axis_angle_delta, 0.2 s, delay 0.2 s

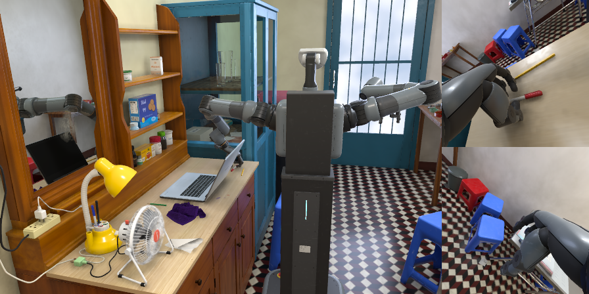R 448 -424 309, -1 0 -100, 15 -99 0, 52, tips 16 -1 124, 28 93 125, 6 43 74, -13 41 66. L 437 427 10, 0 0 -100, -19 98 0, 9, tips 17 -28 107, 26 -64 109, 6 -44 75, -13 -40 67. Base. Camera -1612 11 741, 93 23 -28, 23 -97 -3

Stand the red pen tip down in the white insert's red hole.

right position: 0.0 0.0 0.0; gripper: 5.2; thumb: 0.0 0.0 0.0; index: 0.0 0.0 0.0; middle: 0.0 0.0 0.0; ring: 0.0 0.0 -0.1
left position: -0.1 0.0 -1.3; rotation: 0.58 -0.80 0.16 0.1; gripper: 0.9; thumb: 0.0 0.0 0.1; index: 0.0 0.0 0.0; middle: 0.0 0.0 -0.1; ring: 0.0 0.0 0.0
base: 0.0 0.0 0.0
